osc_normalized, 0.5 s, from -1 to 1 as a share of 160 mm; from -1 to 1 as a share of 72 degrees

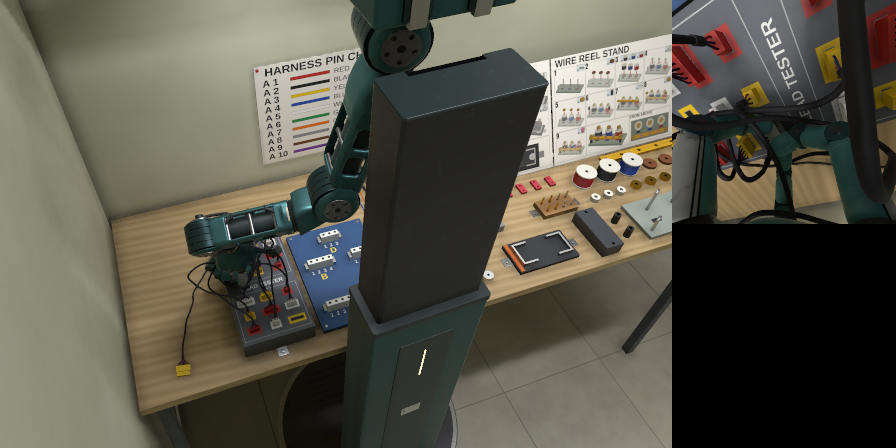R 190 273 828, 4 -1 -100, -55 83 -3, 17, tips 0 -22 139, -4 -2 125, -21 12 139. Base. Camera -630 386 1924, 61 -26 -75, -38 -93 2

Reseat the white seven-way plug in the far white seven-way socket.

[0.001, 0.000, 0.026, -0.002, -0.019, 0.000, 0.98, 0.000, -0.013, 0.018, 0.020, 0.015, 0.018, -0.026, 0.011, 0.033, 0.000, 0.000, 0.000]
